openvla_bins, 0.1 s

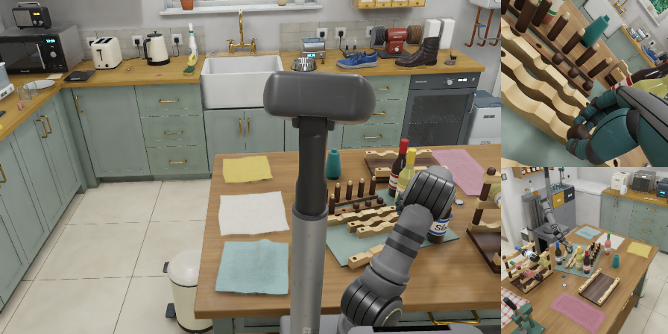R 493 155 1317, 4 86 51, -11 -51 86, 16, tips 12 26 104, 20 55 105, 5 55 105. Base. Camera 908, -4 -86 -51

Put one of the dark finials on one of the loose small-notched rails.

135 133 125 128 128 128 4 128 128 128 128 128 128 128 128 128 128 128 128
